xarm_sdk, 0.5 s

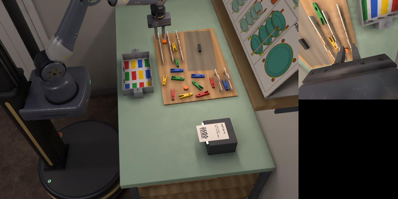R 543 275 944, 0 1 -100, -100 -7 0, 22. Base. Camera 542 -936 1922, -5 63 -77, 100 -2 -8
arm.set_servo_cartesian([543.4, 274.5, 944.2, -180.0, 0.3, -85.8])
arm.set_gripper_position(169)
base.move(0.0, 0.0, 0.0)

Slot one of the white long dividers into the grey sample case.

arm.set_servo_cartesian([543.0, 275.7, 921.1, -179.8, 0.7, -85.8])
